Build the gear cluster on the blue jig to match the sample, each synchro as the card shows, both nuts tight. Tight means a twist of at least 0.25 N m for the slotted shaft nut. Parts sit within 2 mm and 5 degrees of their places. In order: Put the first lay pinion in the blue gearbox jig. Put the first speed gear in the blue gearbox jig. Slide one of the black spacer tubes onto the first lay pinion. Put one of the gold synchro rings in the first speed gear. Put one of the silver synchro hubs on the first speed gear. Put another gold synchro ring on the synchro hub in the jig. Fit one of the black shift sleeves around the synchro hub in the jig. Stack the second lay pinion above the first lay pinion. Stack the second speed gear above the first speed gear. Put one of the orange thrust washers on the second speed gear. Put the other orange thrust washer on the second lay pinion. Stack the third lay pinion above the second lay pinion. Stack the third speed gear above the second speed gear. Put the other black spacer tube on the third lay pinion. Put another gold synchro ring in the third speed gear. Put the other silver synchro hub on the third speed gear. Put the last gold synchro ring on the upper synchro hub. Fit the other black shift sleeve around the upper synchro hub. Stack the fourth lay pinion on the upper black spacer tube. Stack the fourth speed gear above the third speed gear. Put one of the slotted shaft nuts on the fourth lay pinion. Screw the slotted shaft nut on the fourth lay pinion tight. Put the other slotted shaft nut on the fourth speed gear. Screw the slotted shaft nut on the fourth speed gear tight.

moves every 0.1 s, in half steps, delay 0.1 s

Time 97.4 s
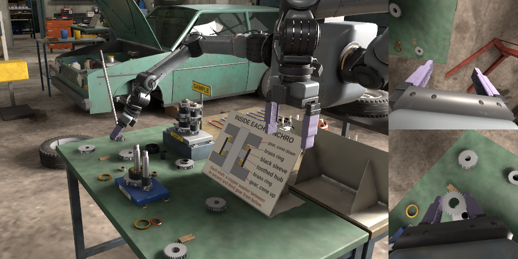C520 R413650640443582505509500600053e502553679 L550574435500600500555500417094e623497452

R542458416500484500500
R542460416500484500500
R541462415500486500500
R543464414500486500500
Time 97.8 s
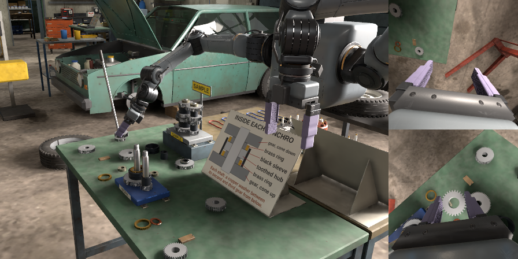C520 R421642625442582499498500600053e502552679 L550574435500600500555500417094e623497452

R543468414500486500500
R543470414499484498500
R544474411499484498500e471488468
R544478411500486500500e468486459
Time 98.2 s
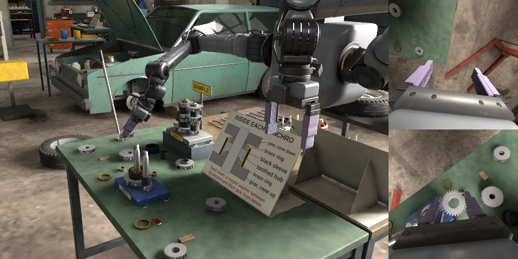C520 R431635606443582493487500599053e499550675 L550574435500600500555500417094e623497452

R546480411500486500500e466486453
R548486410500484500500
R546490411500484500500
R547494412500486500500
